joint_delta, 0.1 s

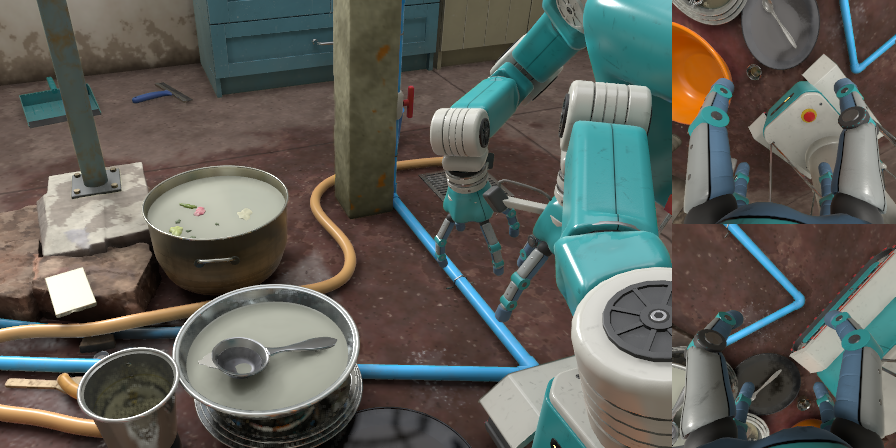R joints 0 50 -11 141 46 -105 -44, 214 -335 312, -26 0 -97, 2 100 0, 112, tips 0 -63 124, 62 0 124, 0 62 124, -62 0 124. L joints 100 10 -76 117 -108 99 36, 285 -54 442, 0 0 -100, 0 -100 0, 126, tips 0 73 123, 73 0 123, 0 -73 123, -73 0 123. Torso joints 7. Camera 692 385 895, -26 -80 -54, -95 32 -1

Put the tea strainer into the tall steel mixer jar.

R564544475450536540556491t500507501i491500501m500491501r509500501
